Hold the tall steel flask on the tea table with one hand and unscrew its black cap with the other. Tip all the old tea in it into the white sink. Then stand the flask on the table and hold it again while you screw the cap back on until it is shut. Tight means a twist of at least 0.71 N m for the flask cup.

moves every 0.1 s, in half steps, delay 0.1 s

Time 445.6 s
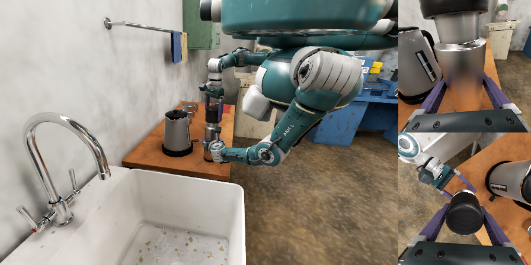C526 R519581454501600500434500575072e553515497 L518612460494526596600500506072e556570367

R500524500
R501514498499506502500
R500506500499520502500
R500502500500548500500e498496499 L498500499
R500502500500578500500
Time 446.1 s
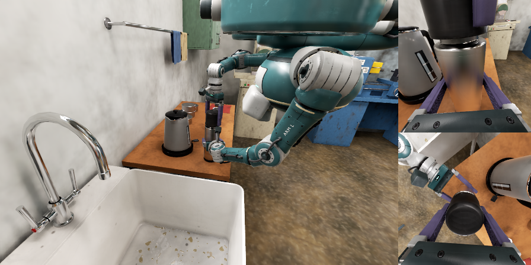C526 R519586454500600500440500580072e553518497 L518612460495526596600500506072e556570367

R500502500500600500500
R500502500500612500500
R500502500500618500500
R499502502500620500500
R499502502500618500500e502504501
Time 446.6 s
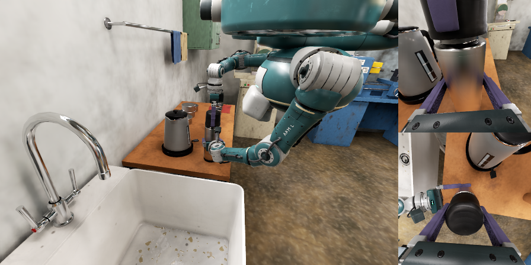C526 R519586454500600500511500599072e553518496 L518612460495526596600500505072e555570367

R499502502500616500500
R500502500500616500500
R500502500500620500500
R499502502500618500500e500498500 L498500499
R501502503500616500500
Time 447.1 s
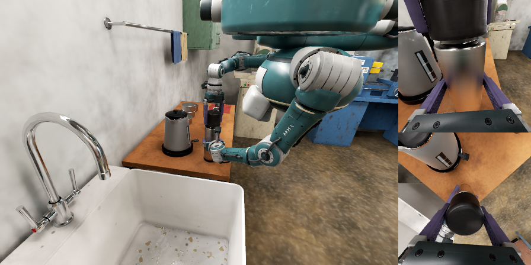C526 R519586454500600500593500537072e554520497 L518612460495526596600500505072e555570367

R501502503500618500500
R502502501500616500500
R500502500501616498500
R502502501501616498500
R502502501500618500500
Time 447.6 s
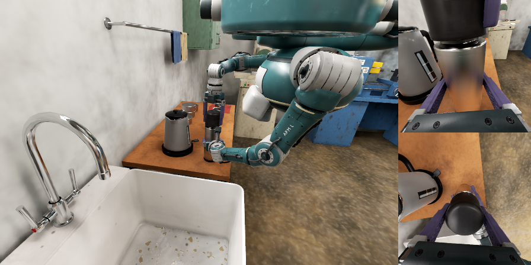C526 R519586454500600500588500453072e554520497 L518612460495526596600500505072e555570367

R502502501500618500500
R502502501500616500500e502502501
R502502501500618500500
R502502501500618500500
R502502501498618499500
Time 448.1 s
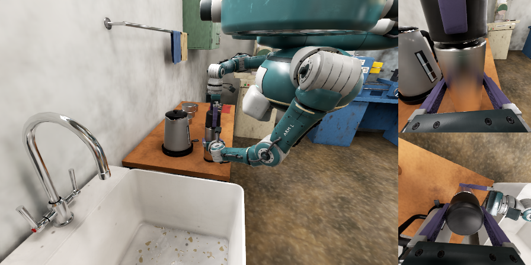C526 R519586454499600500499500400072e554521496 L518612460495526596600500505072e555570367

R502502501498616499500
R502502501500616500500e500500500 L498500499500500500500
R503502499500618500500
R501502498500618500500
R501502498500614500500
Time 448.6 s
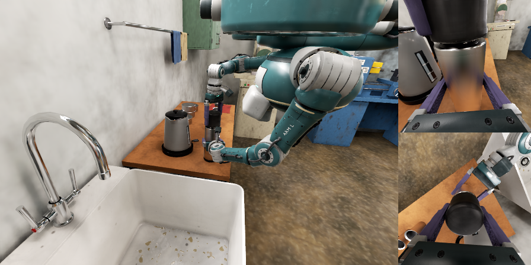C526 R519586454500600500417500445072e554523496 L518612460495526596600500505072e555570367

R500502500500612500500
R500500500500594500500
R500500500500570500500
R500500500500540500510
R500500500500520500500
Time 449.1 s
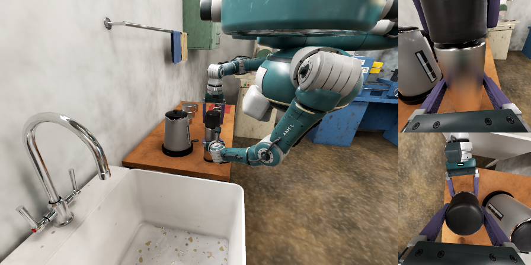C526 R519586454500600500402500518072e554525496 L518612460495526597600500505072e555570367

hold
hold
hold
hold
hold
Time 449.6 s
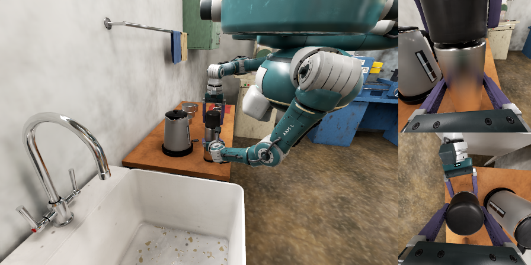C526 R519586454500600500403500523078e555525496 L518612460495526596600500505072e555570367

hold
R500500500500490500500
R500500500500472500500
R500500500500448500500
R500500500500424500500
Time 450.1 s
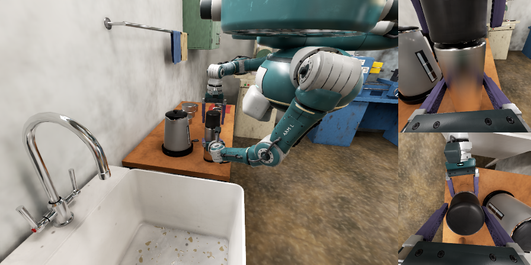C526 R519586454500600500401500512080e555525496 L518612460495526596600500505072e555570367

R500498500500410500500e499488502
R500500500500404500500
R500500500500414500500
R500500500500430500500
R500500500500454500460
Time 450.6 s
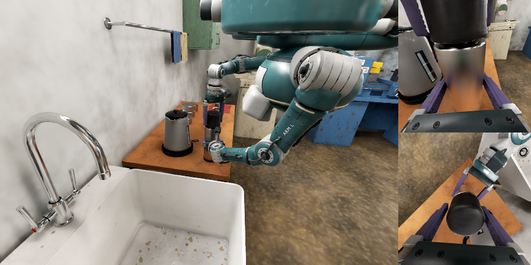C526 R519586454500600500417500444080e554523496 L518612460495526596600500505072e555570367

R500500500500478500460
R500500500500494500460
R500500500500500500460
R500500500500500500490
R500500500500500500490
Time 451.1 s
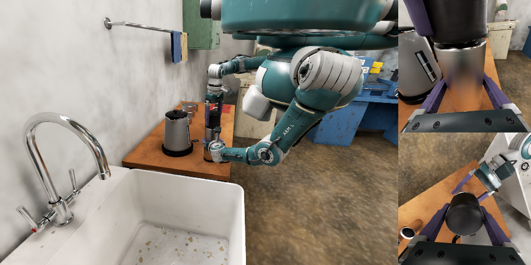C526 R519586454499600500427500432073e554523496 L518612460495526596600500505072e555570367

R500500500500500500490
hold
hold
hold
hold
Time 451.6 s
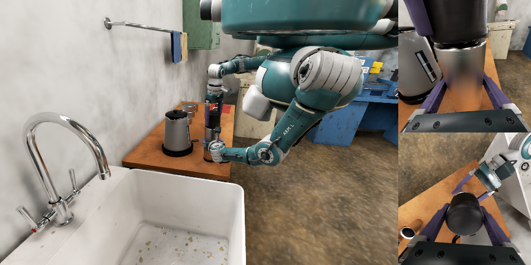C526 R519586454499600500427500432072e554523496 L518612460495526596600500505072e555570367

hold
R502500501500510500500
R500500500500520500500
R500502500500532500500
R500502500501542498500
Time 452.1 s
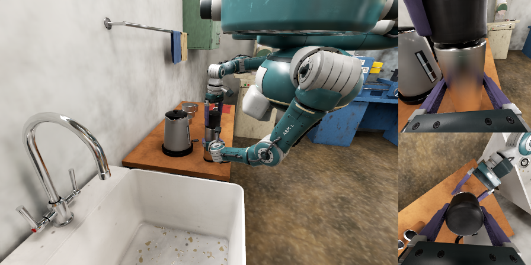C526 R519586454499600500423500436072e555523496 L518612460495526596600500505072e555570367

R502502501500546500500
R502502501500548500500
R502504501500550500500
R500504500500550500500
R499504502498548499500e500498500
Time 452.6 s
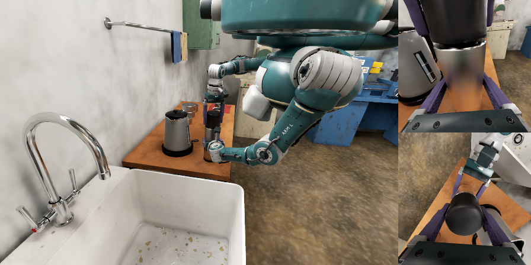C526 R519586454500600500405500469072e555524496 L518612460497526597600500503072e554569367

R499506502498544499500
R499506502500536500500
R500506500500528500500
hold
hold
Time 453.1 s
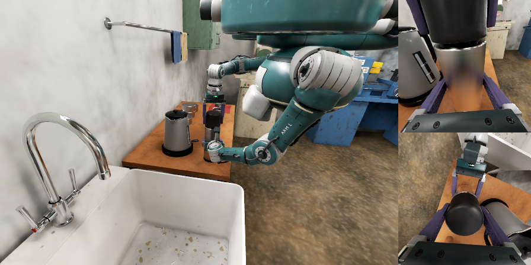C526 R519586454500600500400500492072e554524496 L519612460499526597600500501072e553569367

hold
R502506501500510500510 L497502501500490500510
hold
hold
hold
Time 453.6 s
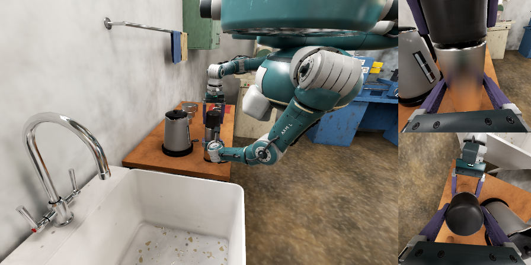C526 R519586454500600500400500492072e554524496 L519612460499526597600500501072e553569367

L497502501
hold
R497494501 L499500497
R498484499 L500498491
R500468500 L501496478
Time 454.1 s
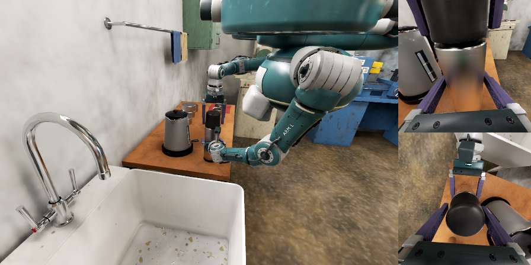C526 R519587454500600500400500496080e555524496 L518612460495526596600500505080e555570367

R500450500 L502492464
R500434500 L503488454
R500422500 L505484446
R505428519500508500500 L504484443
R513446551501522503500 L504484443
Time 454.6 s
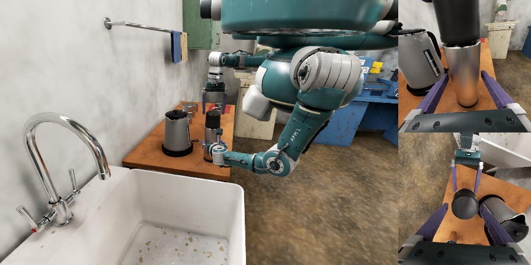C526 R519572454499600500400499497080e554519497 L519609449495526596600500506080e559572358

R521466581503534504500 L504484443
R527484595503540506500 L504484443
R528492594503540506500 L504486447
R525496583502536505500 L502488455
R518496565503528504500 L502490464
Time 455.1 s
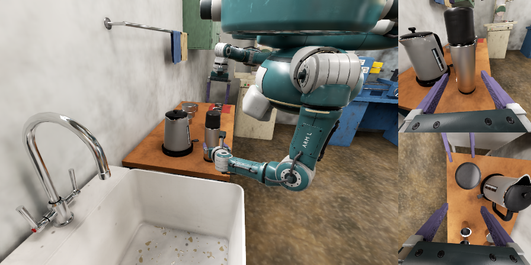C526 R524566474495600502403495526080e569515505 L520606436495526596600500506080e563573345

R511498543502518501500 L502494476
R505498524502510501500 L501496487
hold
R501500503
hold
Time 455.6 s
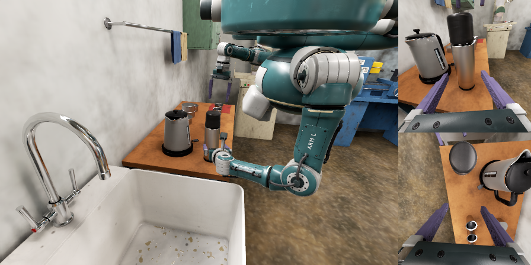C526 R527565481494600503407493537080e578514507 L520604431495526596600500506080e565573341

hold
hold
hold
hold
hold
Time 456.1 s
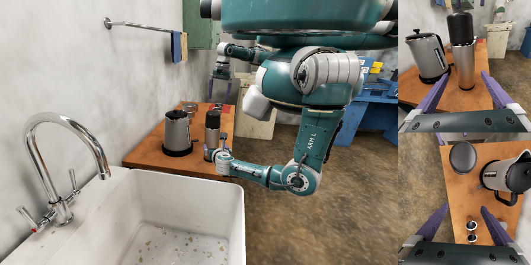C526 R527565481494600504407493537080e578514507 L520604431495526596600500506080e565573341

hold
hold
hold
hold
hold
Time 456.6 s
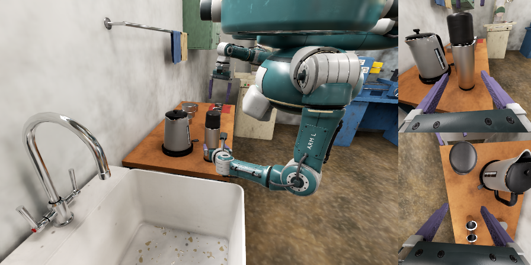C526 R527565481494600504407493537080e578514507 L520604431495526596600500506080e565573341

hold
hold
hold
hold
hold
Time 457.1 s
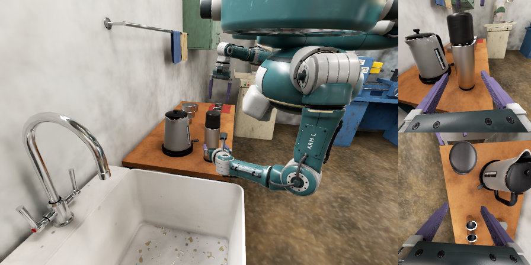C526 R527565481494600504407493537080e578514507 L520604431495526596600500506080e565573341

done
